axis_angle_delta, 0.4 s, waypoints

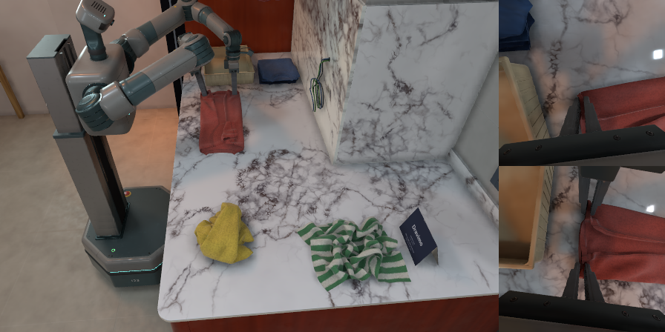R 429 236 18, 22 -12 -97, 0 -99 12, 11. L 577 240 16, 0 -13 -99, 0 -99 13, 11. Base. Camera 534 -1387 959, 5 75 -66, 100 -7 -1

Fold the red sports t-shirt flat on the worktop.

right position: 0.0 0.1 -0.1; rotation: -0.81 0.59 -0.04 0.1; gripper: 0.5
left position: 0.0 0.0 -0.1; rotation: 1.00 0.09 0.01 0.4; gripper: 0.4
base: 0.0 0.0 0.0
